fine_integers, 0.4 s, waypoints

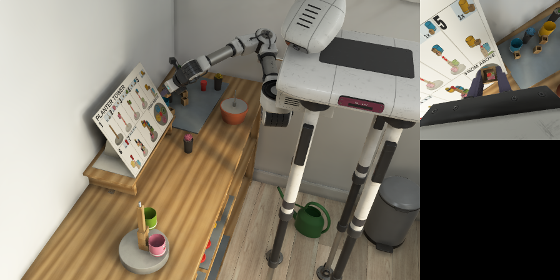R 723 -97 1053, 59 -26 -77, -40 -92 0, 27. Base. Camera 129 1384 2164, 19 -73 -66, -96 -29 4
72304,-9717,105285,27666,-5742,10026,2728,0,0,0

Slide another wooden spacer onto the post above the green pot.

71297,4605,106498,29706,720,10750,0,1,-2,-1
